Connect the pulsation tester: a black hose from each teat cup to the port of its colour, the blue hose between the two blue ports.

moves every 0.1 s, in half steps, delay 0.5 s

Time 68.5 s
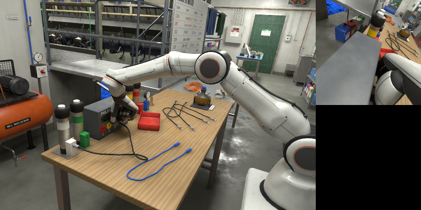C520 R453623497477597499550512586000t520552654i526580658m509564588r486561579l468559572e543528420

R548464498498488496500t503497500i499505499m500499508r500497509l501497508
R566468507491474496500m500500509r500499505l501499504
R572480520488456495500t502500500m500499508
R568494529489442492500i500499500m500500503r500500503l501500502
R564502530493436490500m499500503
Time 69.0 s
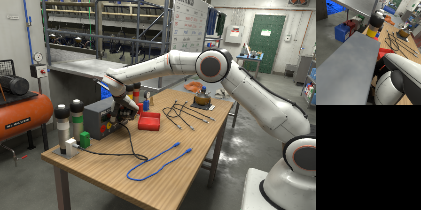C520 R455622496478597499550512586007t521546654i525587657m509563592r486560581l469558574e544526419

R562502530496434493500m499500503r500500503l500500502
R561500528502434495500m500500503r500500503l500500502
R565498528504434496500l500500503
R565498528506440495500r500499502
R564500526506446495500r500499502l501500502
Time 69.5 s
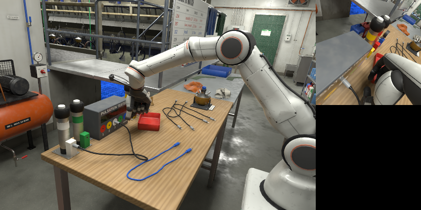C520 R472617499486598485516517597010t524545654i525589656m509562602r486558589l469556580e558512420

R563500524506450495500
R564498526504454494500
R567498527501454493500
R564498526498458492500
R565500528495458494500
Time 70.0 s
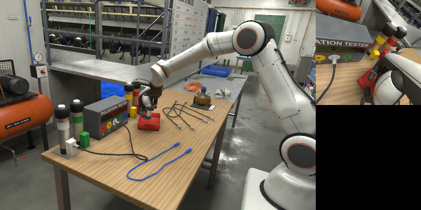C520 R489618507503599484459516590010t524545654i525589657m509562605r486558593l469556584e570505423

R565500528489456496500
R567500527486456498500
R568500529484454504500
R567502527484454508500
R572504529483450511500
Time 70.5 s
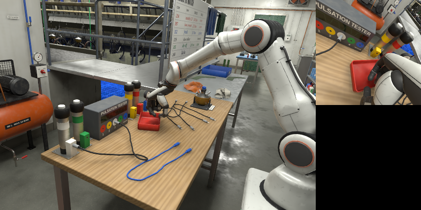C520 R507618514515598490426518565010t524545654i525589657m509562605r486557594l470556585e579503427

R578506530480446514500
R587512535482444518500
R591518535484444521500
R591524530485450519500
R588530528487458515500
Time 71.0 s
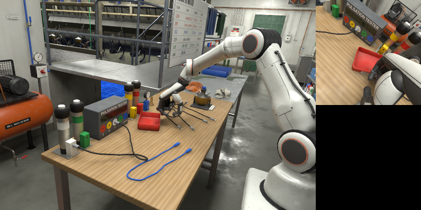C520 R525618522517597485406521525010t524545654i525589657m509562605r486557594l470556585e584509439

R560534513490476507500
R531536496494488501500
R508526489
hold
hold
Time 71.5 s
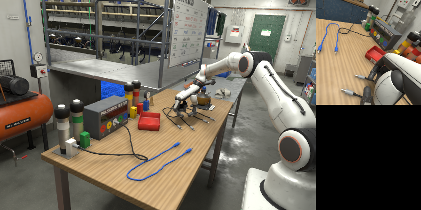C520 R547623531508598480403502475010t524545654i525589657m509562605r486557594l470556585e593529459

R503498496
hold
R502498495
R504500485500504500500
R505502475500508500500
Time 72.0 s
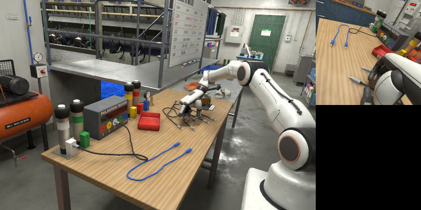C520 R553629532507597477406499466010t524545654i525589657m509562605r486557594l470556585e595539464

R508504467502510499500
R507510465502508499500
R505520470500506500500
R502526481
R501526488
R501518493
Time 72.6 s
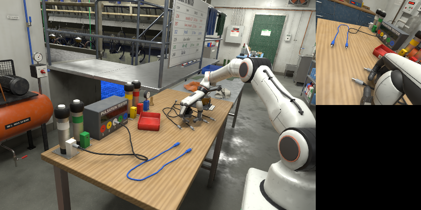C520 R554630528507597477405500470010t524545654i525589657m509562605r486557594l470556585e596535463

R500508496
hold
hold
Rt500504501i501496501
hold
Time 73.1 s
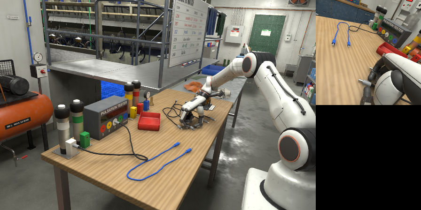C520 R554636523507597476404500473009t524545654i525589656m509562605r486557594l470556585e597530460

Ri500496500
Rt500502500i500495500
Rt499502500i500495500
Rt499502500
Rt500499500i500499500
Rt501510495i502489494m500500497r500500497l500500498
Rt502521489i504480487m500499495r500500496l501500496
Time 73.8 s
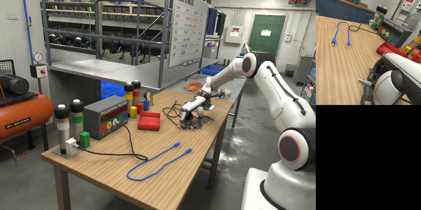C520 R554636523506597477404500473004t525549654i526585656m509562605r486557594l470556585e597530460

Rt504527486i506475484r500500496
R501490497i505477485m500500495r500500496l501501496
R501476497t504527486i504476486m500500495r500500496l501501496
R501458497t504524487i505478487r500500496
R501444497t503520490i504481490m500500496r500501496l500501497
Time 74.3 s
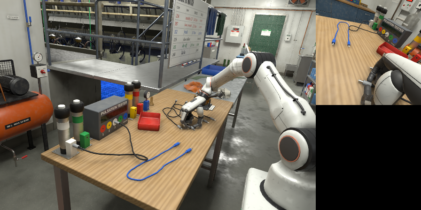C520 R554636523506597477404500473000t525550653i526581656m509562605r486557594l470556584e597530460

R499436498t502516492i503485492m500500496r500501496l500501497
R501432497t501512494i502488494m500500496r499501496l500501497
R501442497t501511495i502489495m500500496r499501496l500501497
R501460497t502512494i502488494m500501496l500501497
R501480497t502514493i503486492r500502498
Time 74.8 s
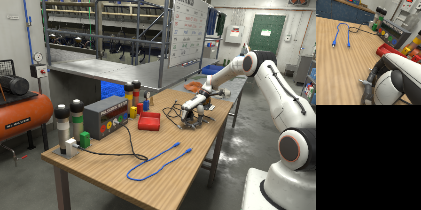C520 R554632522506597477404500473000t525553653i526579655m509561596r486557587l470557578e597528459

Rt502511495i502489494m500502498l500501499
Rr500502499
Rm500501500r499502499
Rt502512494
hold
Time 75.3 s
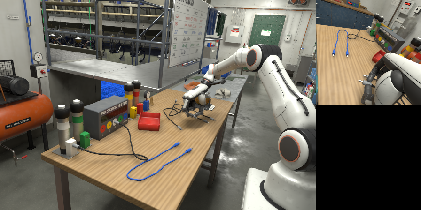C520 R554617523506597477404500473000t524552654i526580656m509562590r486558581l469559573e598522455

hold
R500496496
hold
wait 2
R488482495503506496500
R474464488504514496500
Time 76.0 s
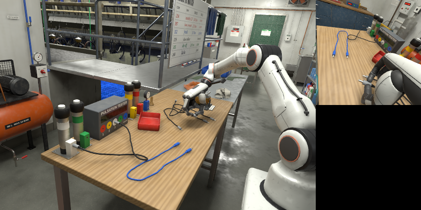C520 R554616523506597476404500473000t525552654i526579656m509564589r485561579l469560572e598522455

R460444482507528492500t502513493i502487493
R454438480507542487500t502516492i503485491
R442430478509552487500t503519490i504482489
R435432477511558486500t503522489i504480488
R429440475513558487500t504524487i505477486
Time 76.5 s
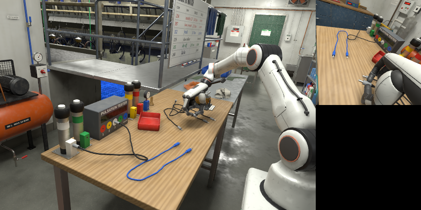C520 R554615522507597477403501475000t525552654i526579656m509564589r485561579l469560572e597521454

R423450471514558488500t504527485i505475484
R425464470513554494500
R426472472512550496500t505528484i506474483
R427482474511548499500
R424490473508548503500
